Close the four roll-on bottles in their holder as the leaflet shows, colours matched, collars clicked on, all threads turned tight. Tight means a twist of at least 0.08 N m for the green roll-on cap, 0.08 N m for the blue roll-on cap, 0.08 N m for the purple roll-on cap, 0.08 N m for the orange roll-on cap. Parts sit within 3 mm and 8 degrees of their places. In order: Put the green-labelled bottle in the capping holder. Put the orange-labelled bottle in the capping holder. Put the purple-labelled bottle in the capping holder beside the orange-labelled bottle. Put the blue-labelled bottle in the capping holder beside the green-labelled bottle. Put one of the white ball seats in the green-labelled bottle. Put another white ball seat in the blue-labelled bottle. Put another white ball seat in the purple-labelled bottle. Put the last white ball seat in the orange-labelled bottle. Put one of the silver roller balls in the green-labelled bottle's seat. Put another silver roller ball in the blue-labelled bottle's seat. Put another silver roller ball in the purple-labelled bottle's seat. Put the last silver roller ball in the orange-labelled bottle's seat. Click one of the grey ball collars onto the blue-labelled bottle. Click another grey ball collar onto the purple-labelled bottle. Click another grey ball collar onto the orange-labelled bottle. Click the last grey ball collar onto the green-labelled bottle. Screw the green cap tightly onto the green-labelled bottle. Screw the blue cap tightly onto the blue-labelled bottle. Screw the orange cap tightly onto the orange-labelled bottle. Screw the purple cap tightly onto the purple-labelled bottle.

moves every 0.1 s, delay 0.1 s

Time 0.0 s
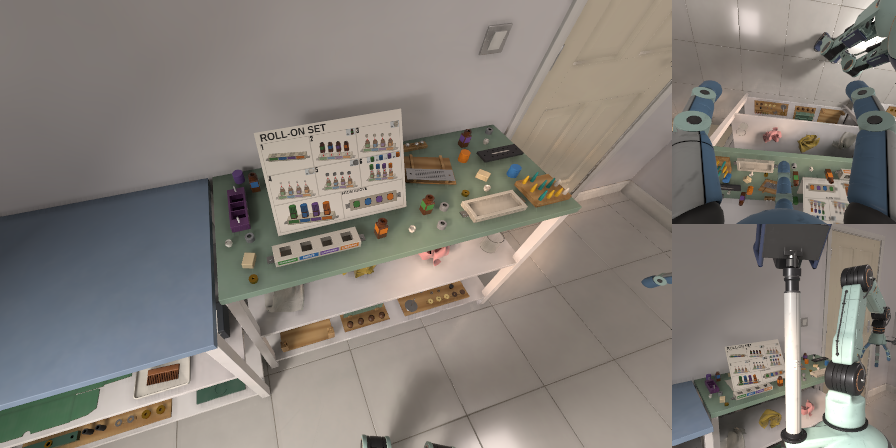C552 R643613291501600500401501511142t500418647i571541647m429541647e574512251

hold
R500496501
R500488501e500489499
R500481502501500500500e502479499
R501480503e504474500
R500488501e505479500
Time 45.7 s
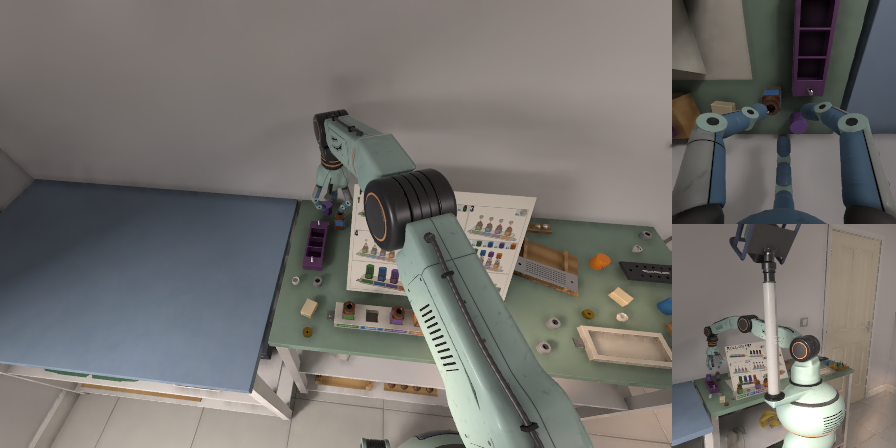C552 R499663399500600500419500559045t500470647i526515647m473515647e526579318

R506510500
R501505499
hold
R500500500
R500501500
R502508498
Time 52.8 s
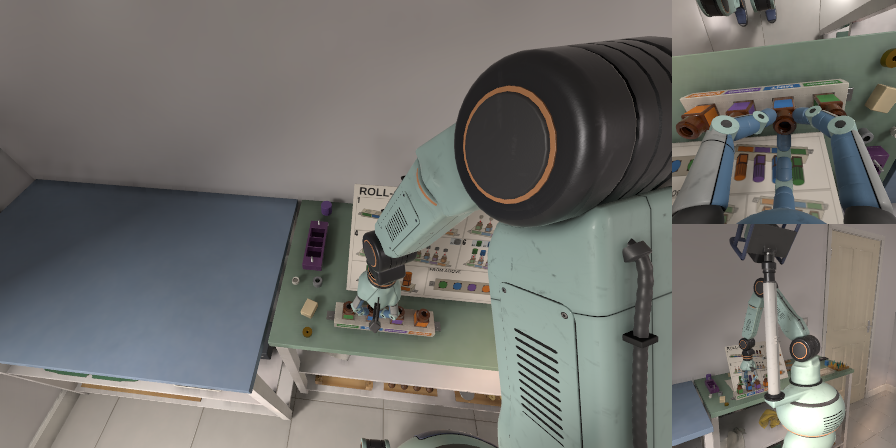C552 R523672322499600498425501566023t500481646i517510647m483510646e537529290

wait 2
Rt500503499i496498498m504497498
R500500500t500499500i499500500m501500500
Rt500498500i502501500m498501500
Rt500496500i504502500m496502500
Rt500489500i509505500m490505500
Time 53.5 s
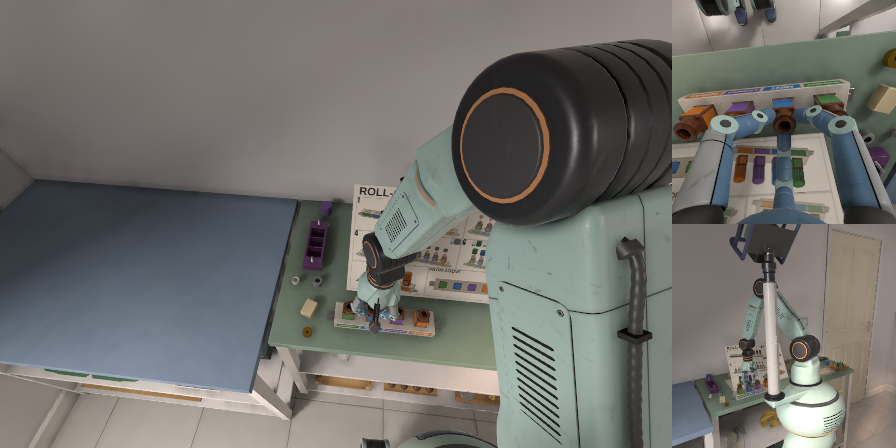C552 R523672322499600498425500566025t500480647i518511647m482510647e537530291

Ri508505500m492505500
Rt500493500i506503500
hold
hold
hold
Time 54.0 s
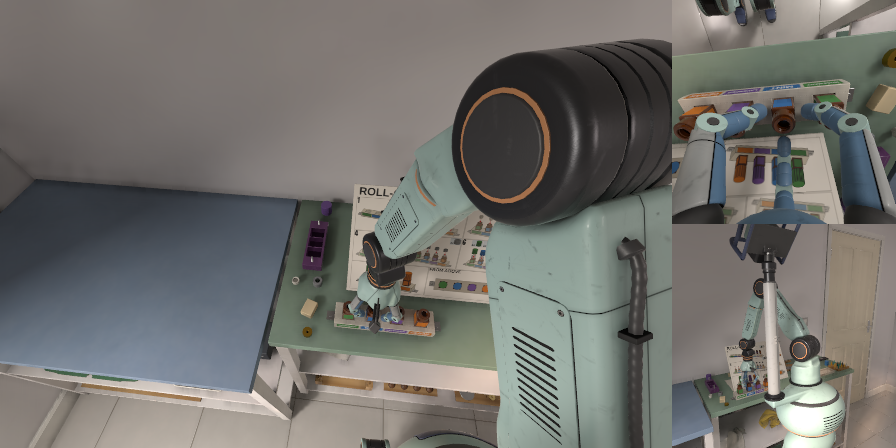C552 R523672322499600498425500566046t500469647i527515647m473516646e537529291

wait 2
R503487500
R508476499t500505500i495497500m504497500
R524479495500499500500
R540488493t500505500
R549494492500499500500t500502499i497499499
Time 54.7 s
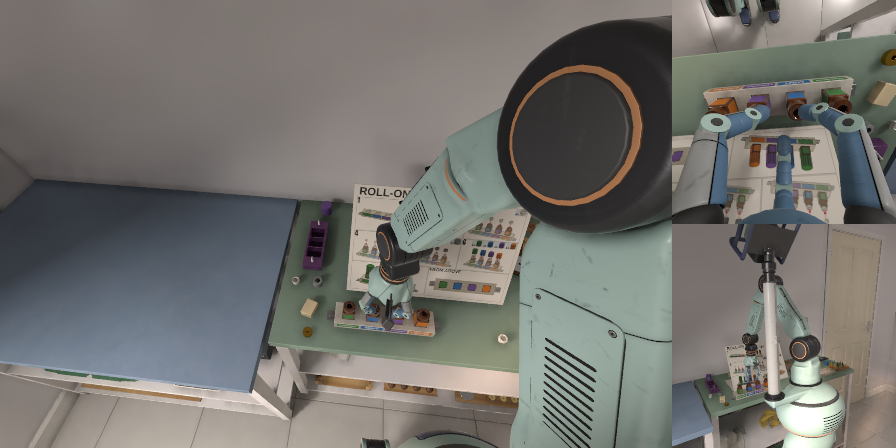C552 R531664321499600499425500566038t500474647i523513647m476514646e542524285

R550498492500499500500t500506498i493496497m506497498
R549500492500498499500t500501500i499500500m502499500
R550500491
R550501491500499499500
R550502492
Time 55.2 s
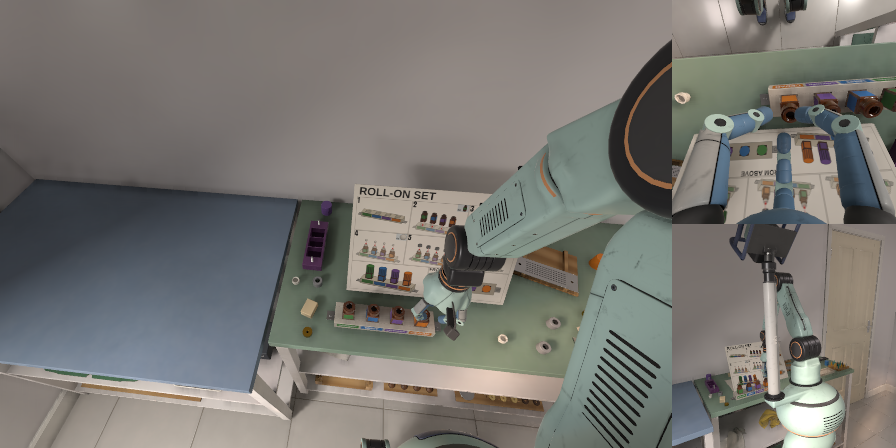C552 R559663316499600499423500564031t500476646i520512646m479512646e556521282

R550505492501499499500t500499500
R549508492501498499500
R549511492
R548513493500499499500
R546517493500498499500
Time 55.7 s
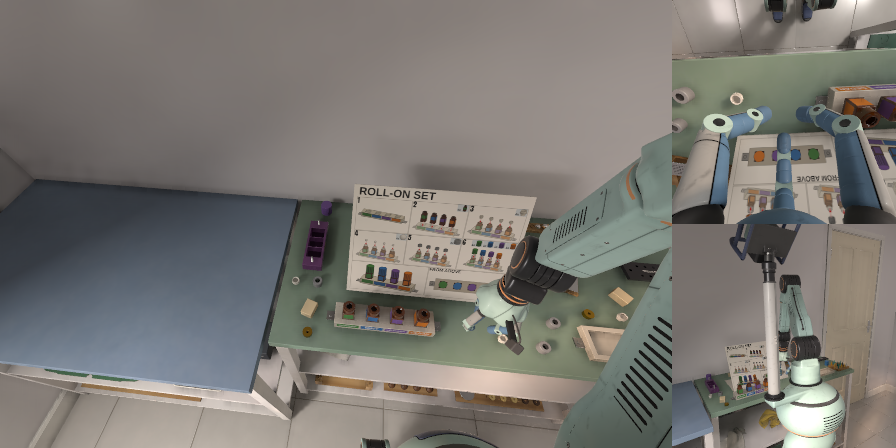C552 R586667312499600500422499562033t500475647i521512647m479512646e571523282

R543520493
R530521495
R517520497
R508513499
hold
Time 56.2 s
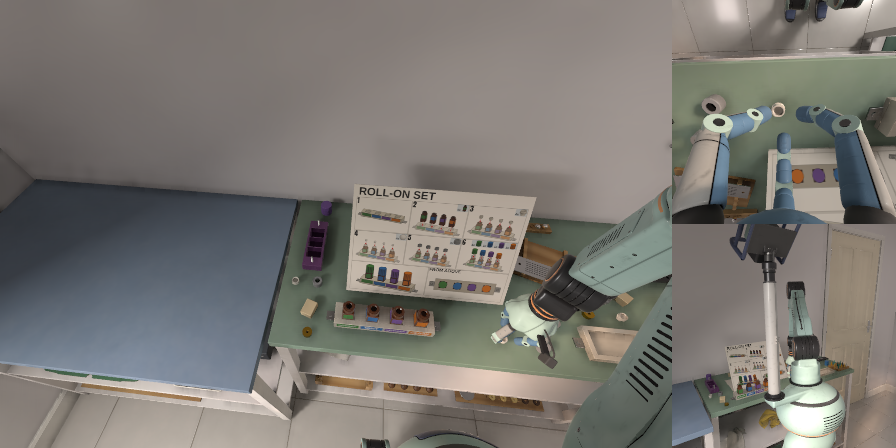C552 R603677309499600500421500561033t500475647i521512647m479512646e586532287

R500501500
hold
R500501500
R503508501
R505517502
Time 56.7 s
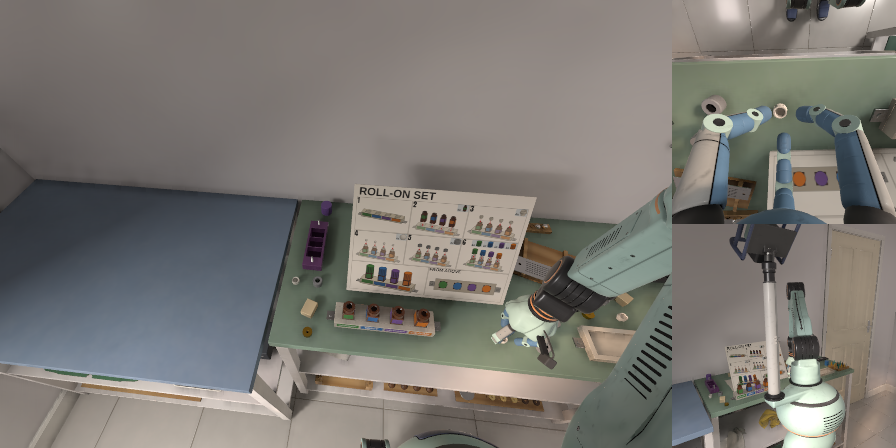C552 R603678309500600500421500561033t500475647i521512647m479512646e587533288

R504520501
R501517500
R500509500
hold
R500500500
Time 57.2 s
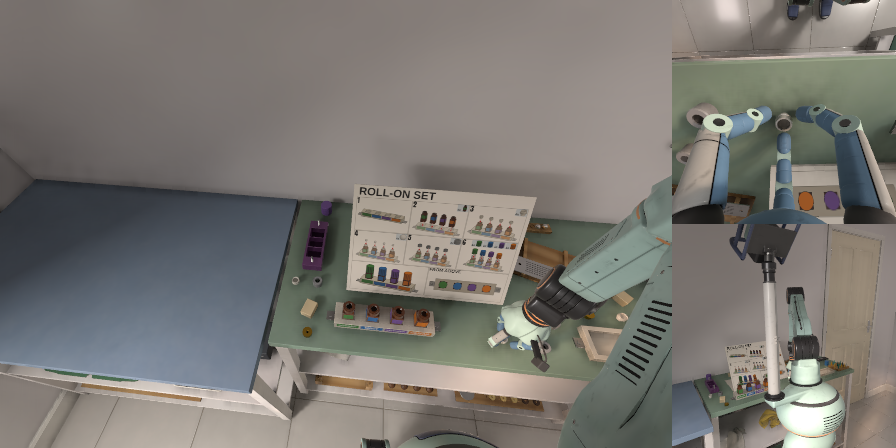C552 R605686309500600500421500561033t500475647i521512647m479512646e591539293

Rt500505500i496497500m504498500
hold
Rt500505500i495497500m504498500
Rt500505500i495497500m504498500
Rt500505500i495498500m504498500
Rt500505500i495497500m504498500
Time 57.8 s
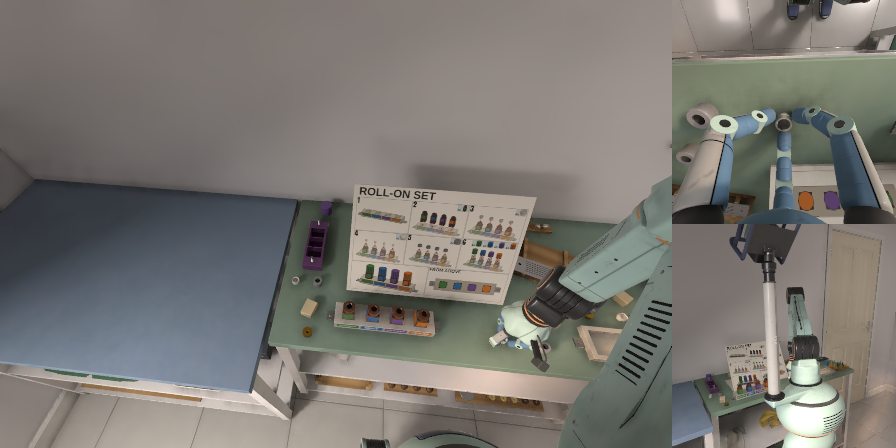C552 R605686309500600500421500561022t500481647i516509647m483510646e591539293

Rt500505500i495497500m504497500
Rt500501499i498498498m502499499
Rt500504498i494496496m506497497
Rt500504497
R500499500i494497497m505497497
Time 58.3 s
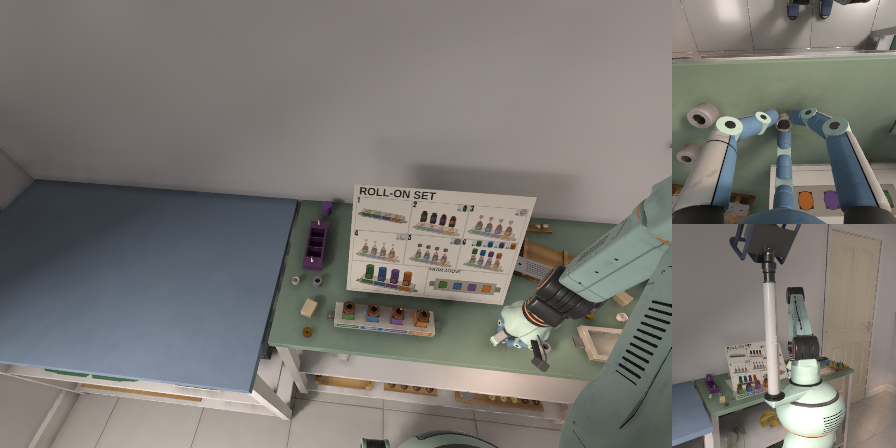C552 R605686309500600500421500561017t500484647i514508647m485509647e591539293

R500494500
R500487500
R500483500
R500484500
R500490500
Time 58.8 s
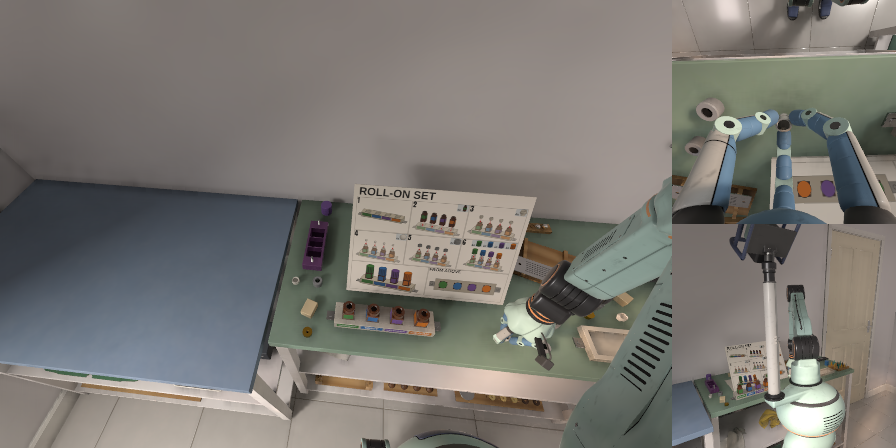C552 R604682309500600500421500561015t500484646i513508646m486508646e589535290

hold
hold
R488492501
R475483503
R466476505
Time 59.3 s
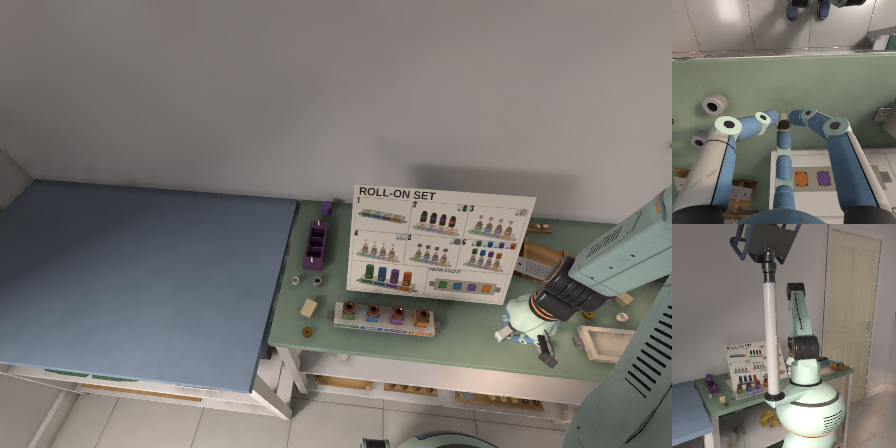C552 R602678309500600500421500561015t500484646i513508646m486508646e586532288

R460473506500499500500
R457471507
R456472507
R455476506i496496498
R453480507
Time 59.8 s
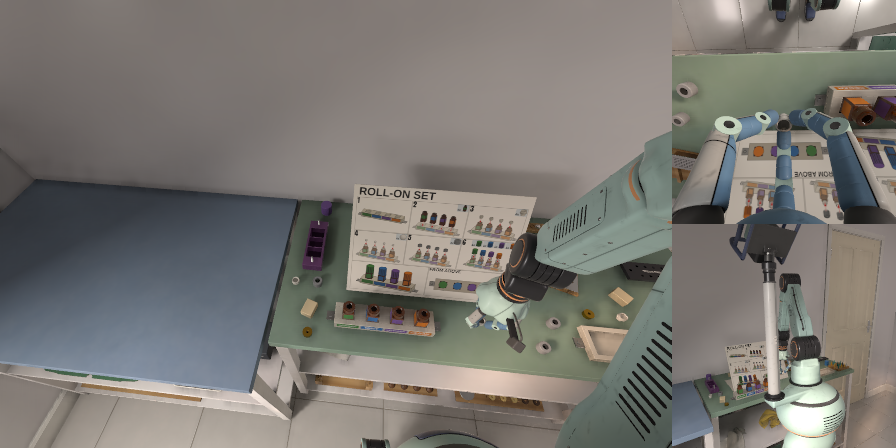C552 R581663313501600500420501560015t500484646i513508646m486508646e568521279

R450485508500499501500
R449491508
R448495509
R448499509
R447501508
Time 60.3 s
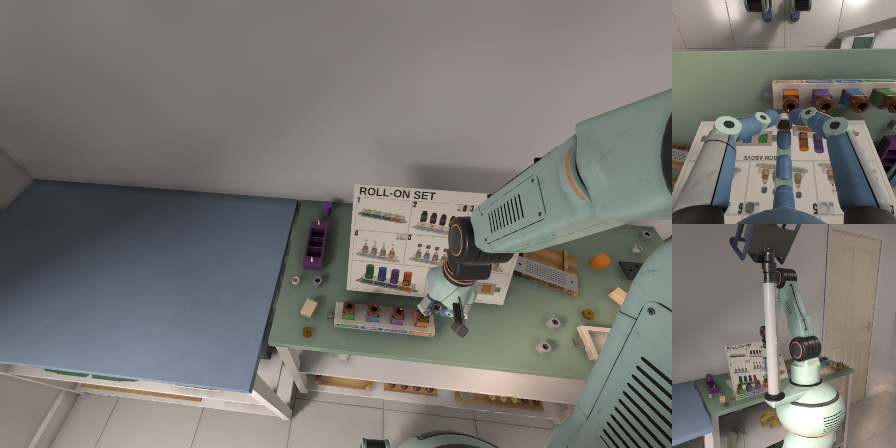C552 R553655317501600500420501560016t500484646i514507647m486508646e554517274

R447502508
R447502509500499501500
R448503509
R448505509
R453509507
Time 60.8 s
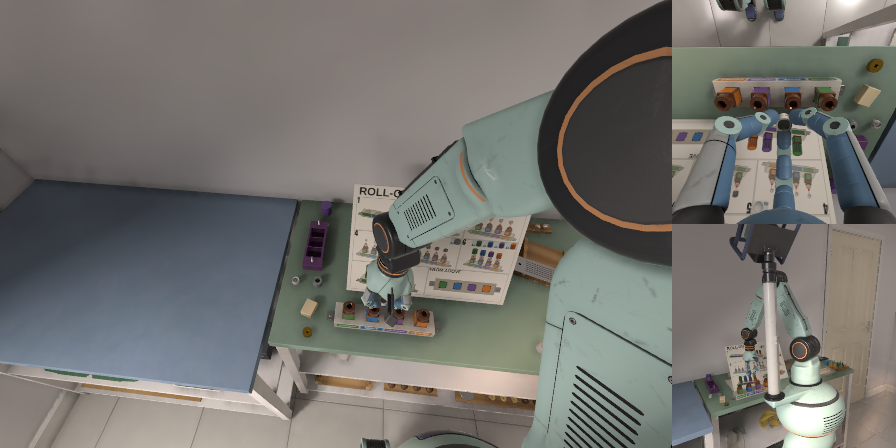C552 R524656321501600500419501559016t500484646i514507647m486508646e541520278

R466515505
R480519503
R492513502
Ri494497497
hold
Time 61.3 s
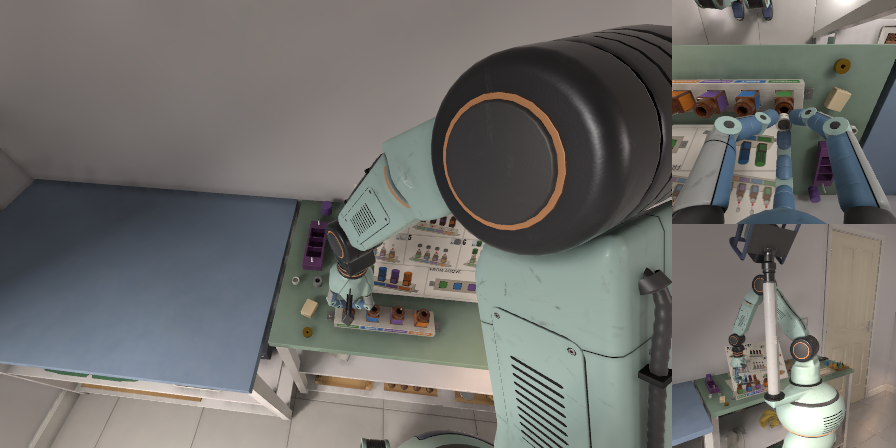C552 R508663323500600500419500559016t500484646i514507647m486508646e531526284

hold
R500505500499500501500
R501511500498500501500
R501511501
R500509500
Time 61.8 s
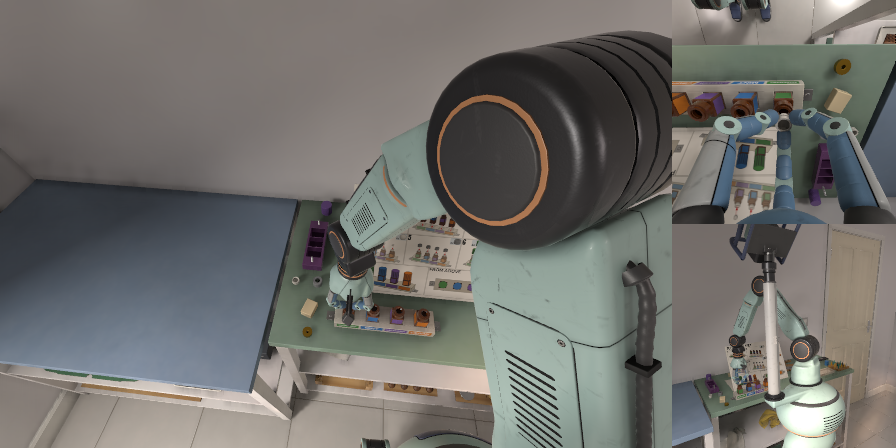C552 R508665323499600498419500559015t500484646i513508646m486508646e531527286

R500508500
R500508500
R500505500
hold
hold
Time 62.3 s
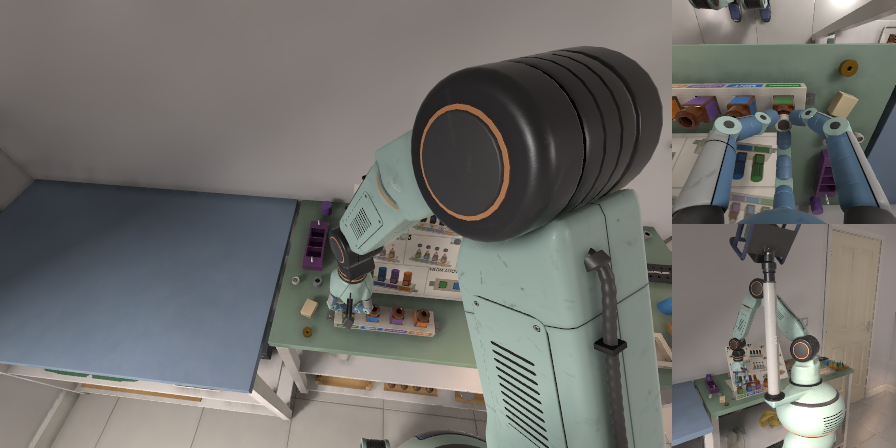C552 R508669323499600498419500559015t500484646i513508646m486508646e530530289

Rt500503499i496497498m503498499
Rt500501500i499499500m501499500
Rt500499500i501501500m499501500
Rt500497500i503502500m497502500
R500501500t500495500i504503500m496503500
Rt500492500i508505500m493504500
Rt500494500i506503500m495503500
hold
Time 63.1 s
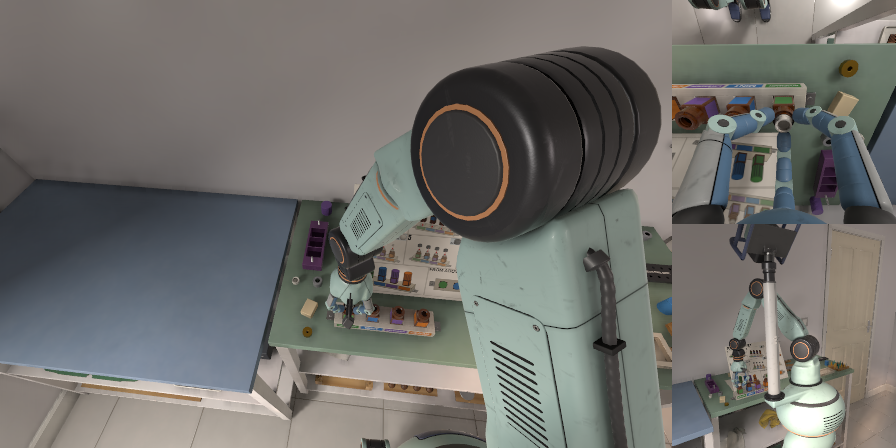C552 R508670323499600498419500559029t500477646i519511647m481511646e530530289

hold
hold
R499487501
R495475504500499500500
R481479513500497500500
R467489524500494500500
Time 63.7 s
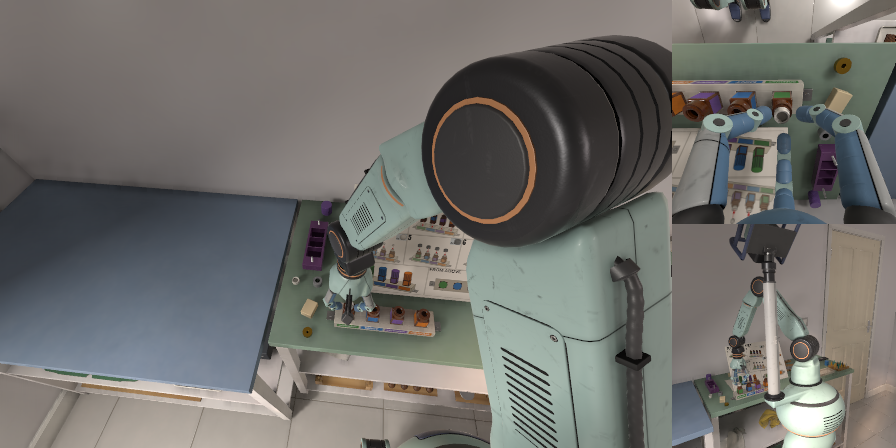C552 R507664324499600498419500559033t500475646i521512647m479512646e531527286

R459497530500492500500
R458502530501492500500
R459508529501492500500
R461515528501492500500
R464524526501492500500
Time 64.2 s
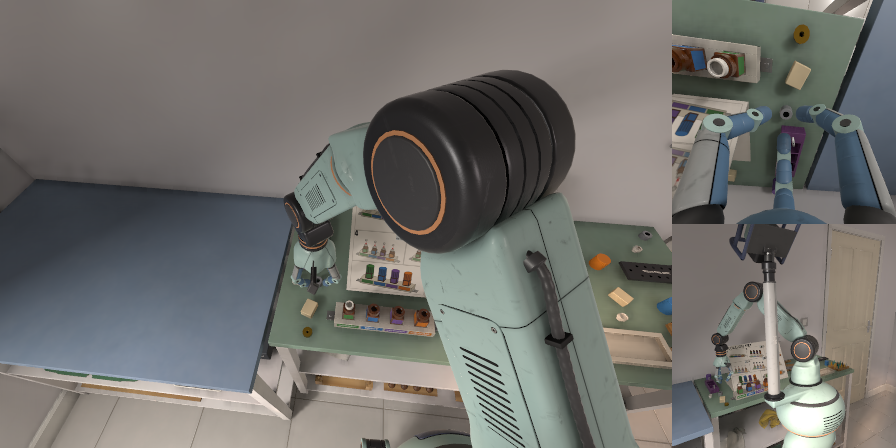C552 R486663339500600499412500547033t500475646i521512647m479512646e521536291

R470530522501492500500
R480530514501495501500
R490526507501498501500
R497515503
hold
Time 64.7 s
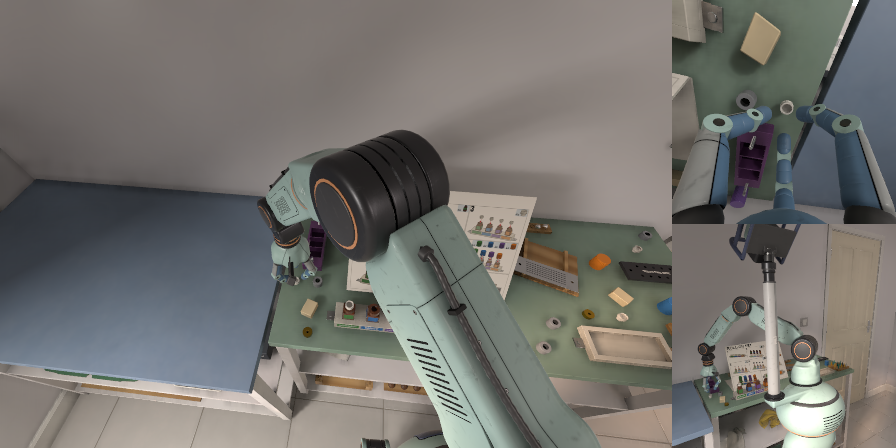C552 R473677348500600499407501537033t500475646i521512647m478512646e510553300

hold
R500500500
R500502500
R499509499
R498516498
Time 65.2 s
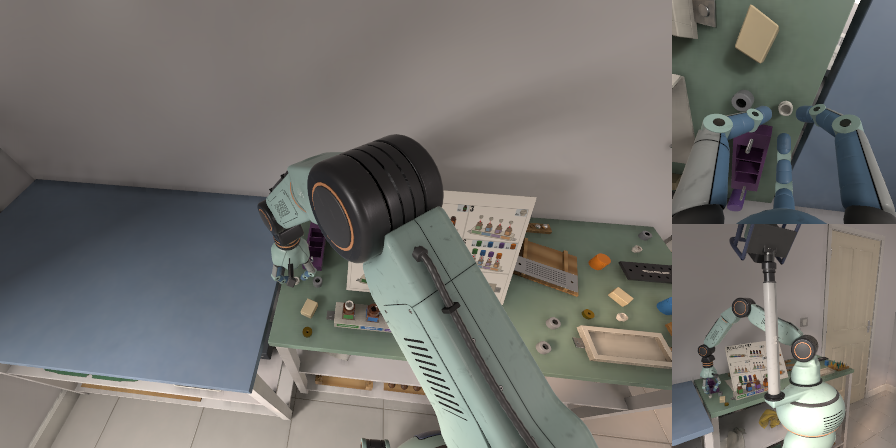C552 R472678349500600500407500537033t500475646i521512647m478512646e510554300

R498518499
R499516500
R500509500
hold
hold
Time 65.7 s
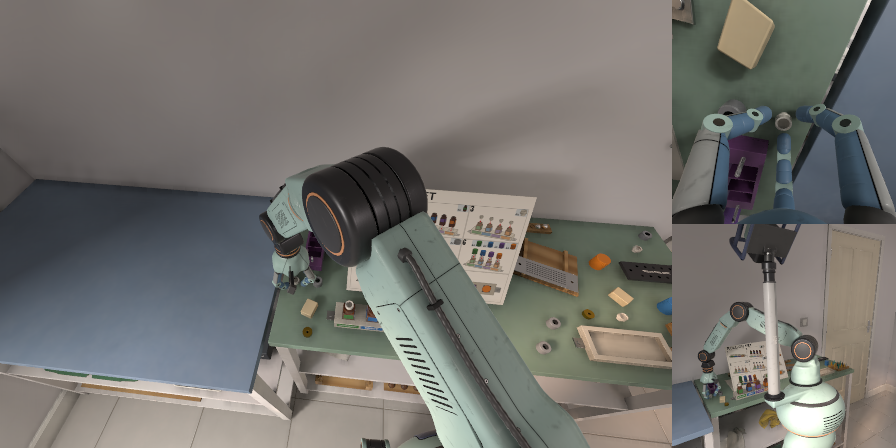C552 R472686348500600499407500537033t500475646i521512647m478512646e508559302

Rt500504500i496498500m504498500
hold
Rt500504500i496498500
Rt500504500i496497500m504498500
Rt500504500i496497500m504498500
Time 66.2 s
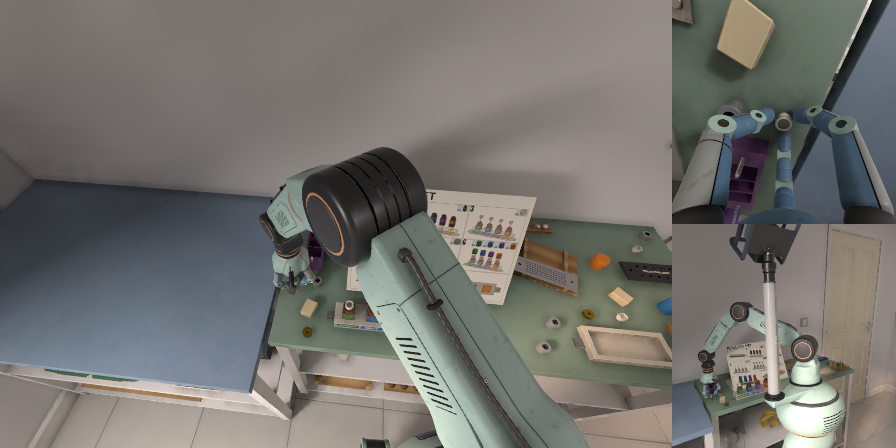C552 R472686348500600500407500537025t500479646i518510647m482511646e508559302

Rt500504500i496497500
Rt500504500i495498500m504498500
Rt500504500i495498500m504498500
Rt500501500i498499499m500499500
Rt500503498i495497496m504497497
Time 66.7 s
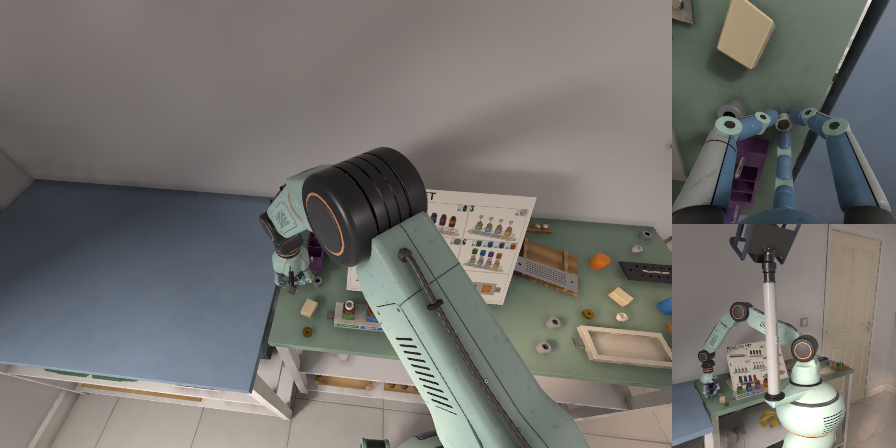C552 R472686348500600500407500537016t500484647i514508648m486509647e508559302

R500500500t500504498i494496496m505497497
R500494500t500505498i494496497m507497497
R500487500t500505498
R500483500
R500483500
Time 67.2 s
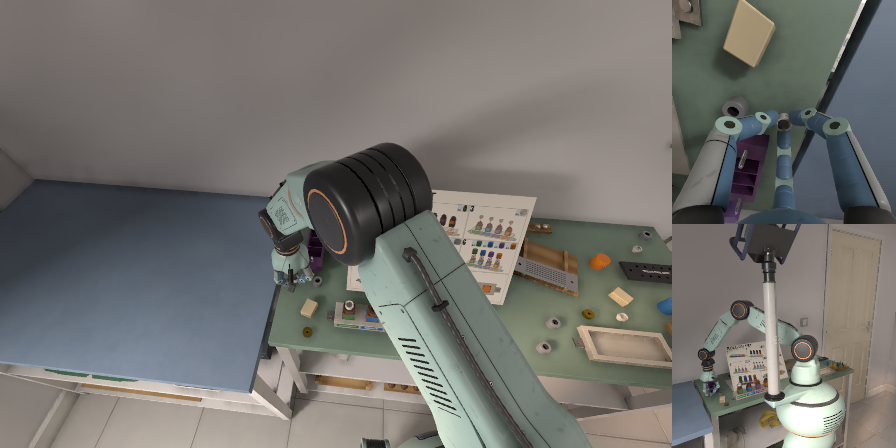C552 R472682348500600500407500537015t500484646i513507646m486508646e508557301

R500490500
hold
R500500500
hold
R502498499
R508490496500501500500
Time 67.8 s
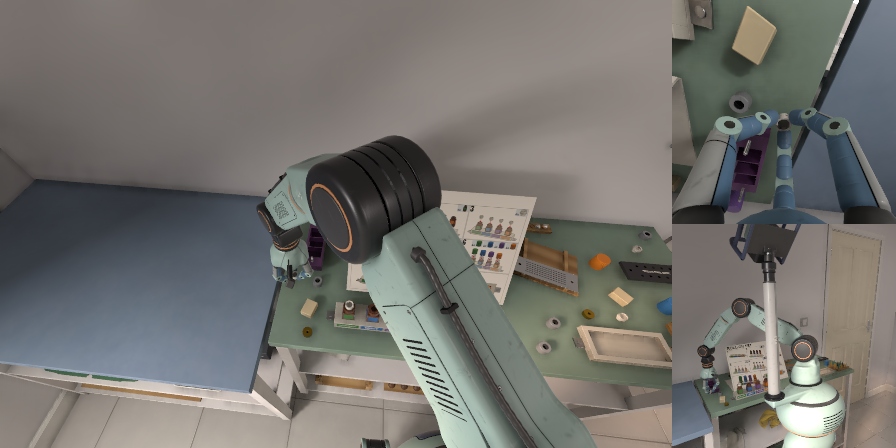C552 R472678348500600500407500537015t500484646i513507647m486508646e509554300

R516479492500502500500
R524470487500504500500
R529465484500505500500
R533465482500506500500
R536469481500506499500
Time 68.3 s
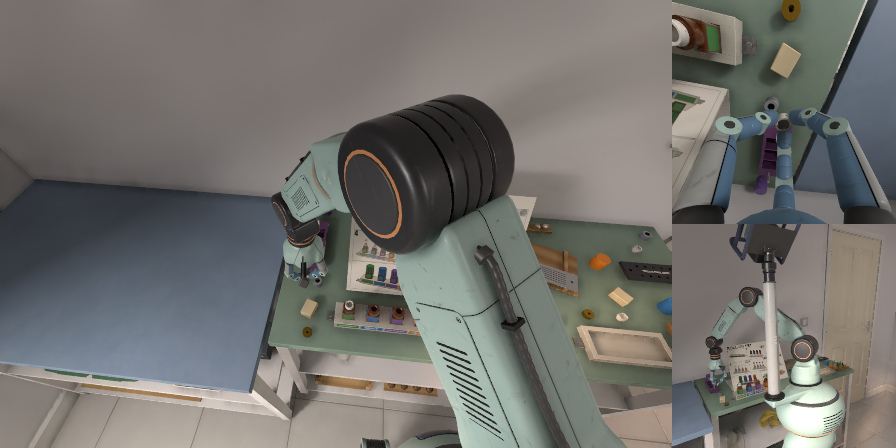C552 R483664342499600501410499543015t500484646i513507647m486508646e517541294

R539478479499506499500
R543486477499506499500
R546495476499507499500
R546500476499507500500
R546504476499506500500
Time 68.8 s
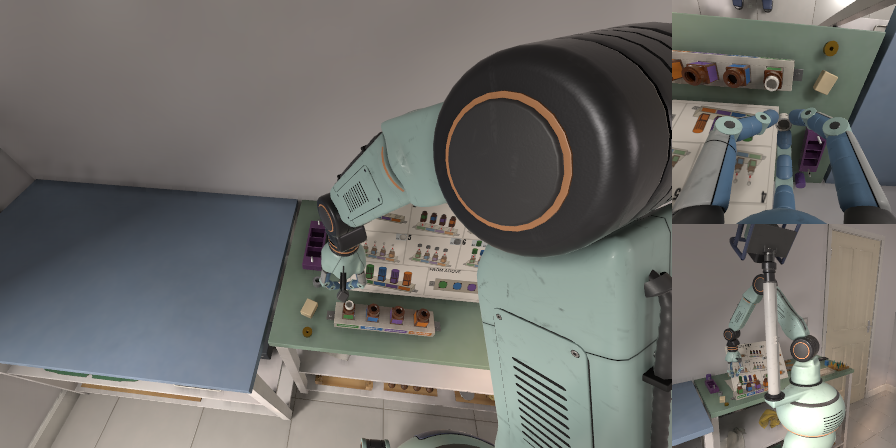C552 R507656330499600500416499554015t500484646i513507647m486508646e531525284

R542508478500505499500
R529515484500503499500
R515519491
R505513497
R501504500
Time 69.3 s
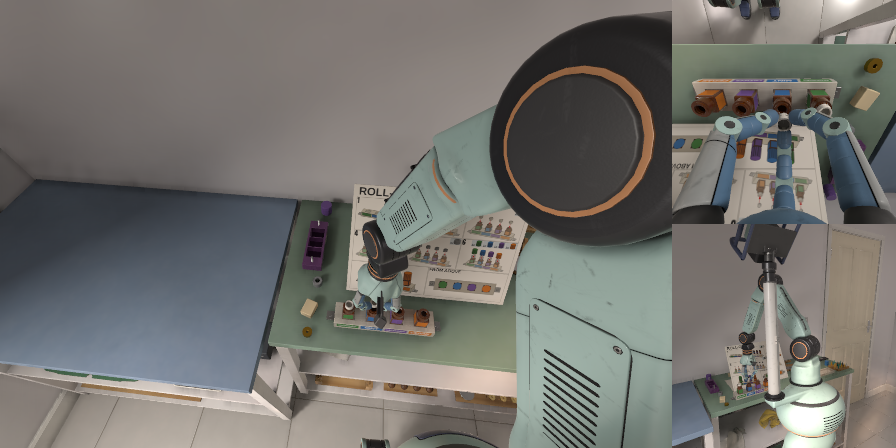C552 R523663321500600500419500559015t500484646i513507647m486508646e539523283

R500500500
hold
R500501500
R500506501499500499500
R500510501499501498500
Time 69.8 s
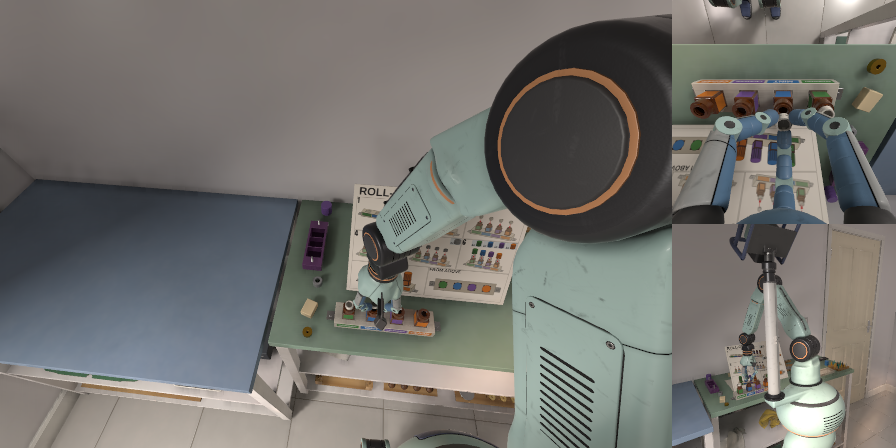C552 R523664322500600500419500559015t500484646i513507647m486508646e539524284

R500511501
R500509501
R501508500t500505498i495495497m505496497
R500508500
R500505500
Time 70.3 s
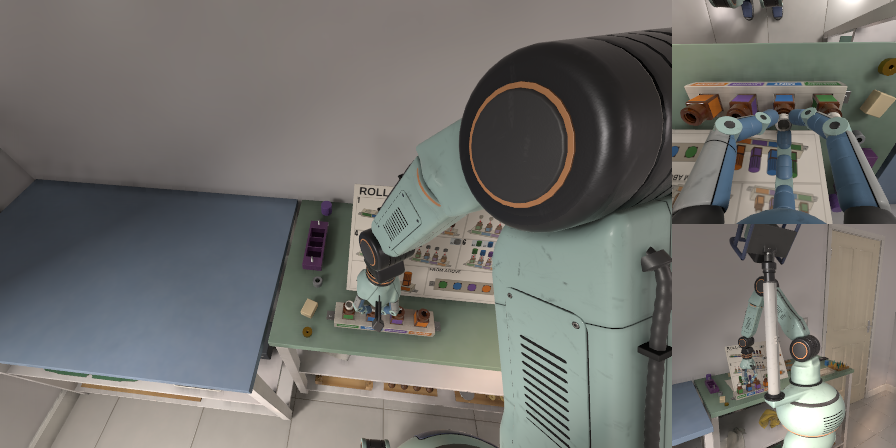C552 R523669322502600499420502559015t500484646i513507647m486508646e537527288

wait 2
Rt500504499i495498499m503498499
Rt500501500i498499500m501499500
Rt500499500i501500500m499501500
Rt500497500i503501500m497502500
Rt500495499i505502499m496502499
Rt500491499i508505499m492504500
Rt500493500i507505500m494503501
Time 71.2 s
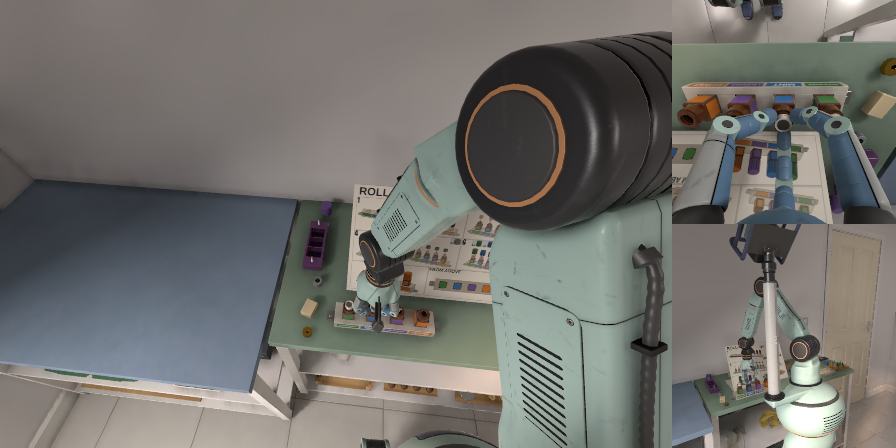C552 R523670322502600499420502559021t500481647i516508647m484509646e537528289

Rt500496500i504504500m496502501
hold
Rt500501500
hold
hold
R500490500
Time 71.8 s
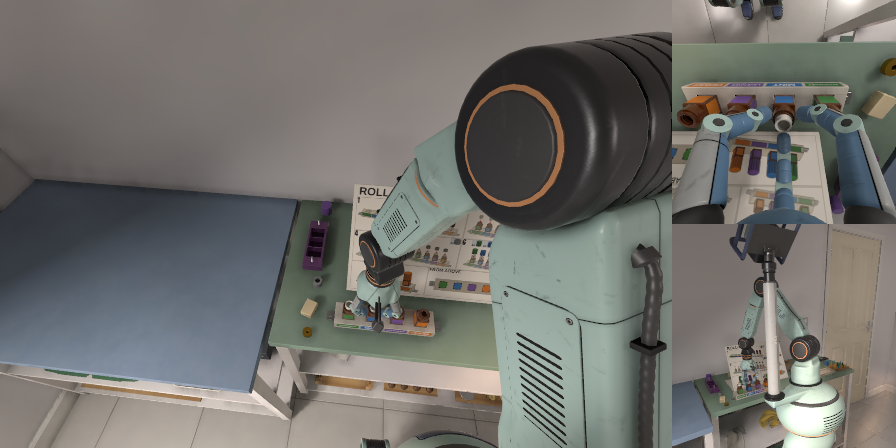C552 R523670322502600499420502559033t500475646i522513646m479512647e537528289

R500480500
R500478499
R500480499
R500488500
hold
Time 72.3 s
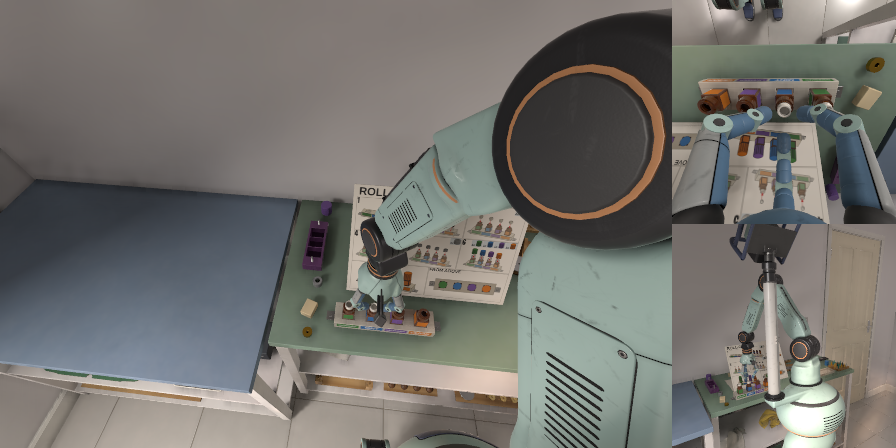C552 R523660322501600500420501559033t500476646i522513646m479512647e539523282

hold
hold
R500500500 B500498500
B500495500
B500491500
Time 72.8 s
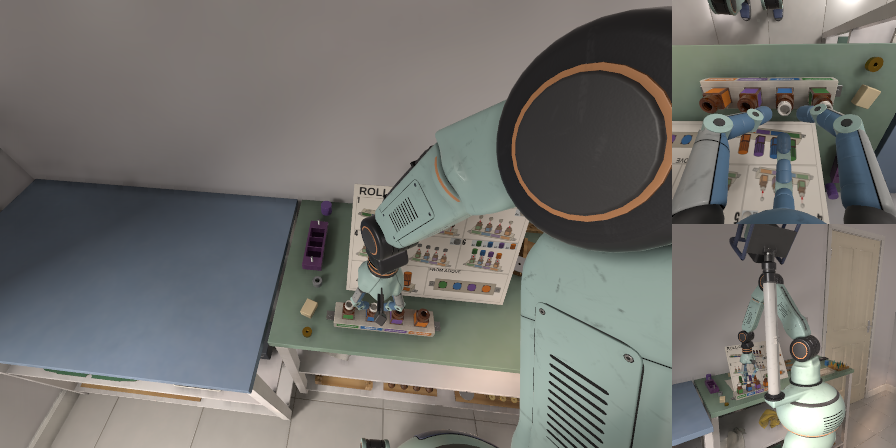C552 R523660322502600499420502559033t500476646i522513646m479512647e539522281

B500488500
B500485500
B499482500
B499479500
B500476500
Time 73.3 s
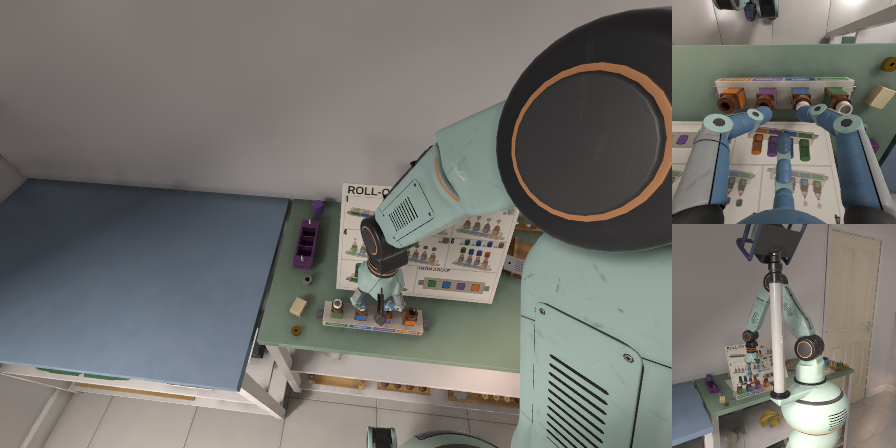C552 R523660322502600499420502559033t500476646i522513646m479512647e539522281

B500473500
B499471500
B499469500
B499467500
B500466500
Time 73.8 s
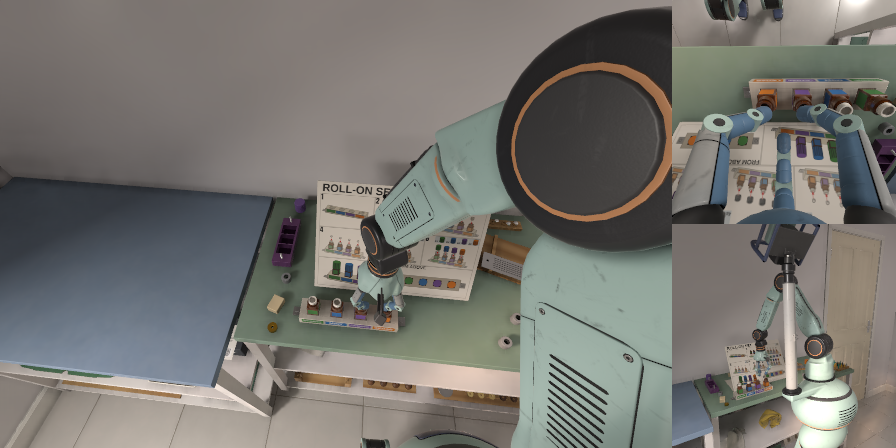C552 R523660322502600499420502559033t500476646i522513646m479512647e538522282

B500464500
B499463500
B499463499
B499462499
B499461500
